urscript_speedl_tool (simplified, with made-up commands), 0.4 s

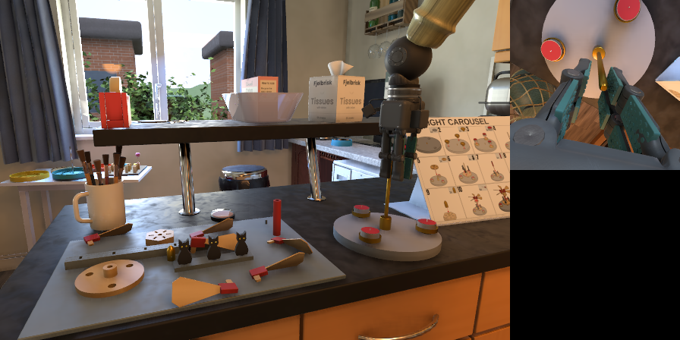R 306 146 683, -1 100 1, 82 0 57, 21. Base. Camera 311, 0 21 98, 100 0 0

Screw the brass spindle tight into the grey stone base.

speedl(in_tool([0.010, 0.026, 0.001, 0.00, 0.00, -1.85]), a=5)
rq_move(206)
set_base([0.000, 0.000, 0.000])
